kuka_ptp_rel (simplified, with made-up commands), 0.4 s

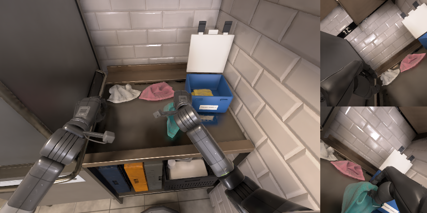R joints 21 13 -29 112 -20 -70 40, 545 -136 999, 50 -7 -86, 86 -11 50, 4, tips 16 33 125, 22 53 126, 1 51 127, -12 47 122, -28 49 109. L joints 13 34 -24 137 -3 -66 40, 463 179 1072, 61 -5 -79, -78 7 -62, 18, tips 15 -30 124, 21 -63 125, 4 -64 125, -12 -64 122, -28 -66 109. Torso joints 382. Base. Head -6 46. Camera 72 -7 1476, 69 -7 -72, -10 -100 0

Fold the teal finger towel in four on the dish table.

R: PTP_REL {A1 0.15, A2 -0.09, A3 0.00, A4 -0.15, A5 0.03, A6 -0.01, A7 -0.05}
R: GRIP(0.0)
L: GRIP(17.8)
